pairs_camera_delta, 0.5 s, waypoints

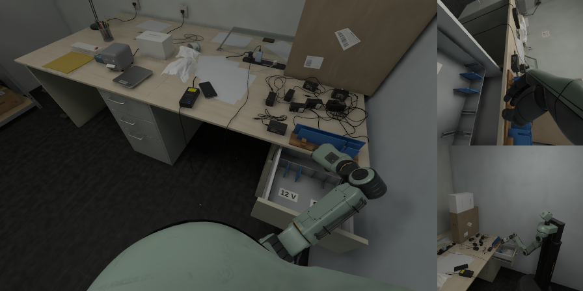R 444 64 772, 48 13 87, -57 -70 42, 16, tips 19 38 149, 31 73 150, 8 74 150, -13 48 79. Base. Head -18 52. Camera 858, 0 -62 -79

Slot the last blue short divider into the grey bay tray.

position x=+47 y=-27 z=-38 rotation rx=+4.3 ry=+18.8 rz=+26.9 grip=-1 thumb thumb_x=+0 thumb_y=+0 thumb_z=+0 index index_x=+0 index_y=+1 index_z=+0 ring ring_x=+0 ring_y=+0 ring_z=-1 | base forward=+0 left=+0 turn_left=+0.0
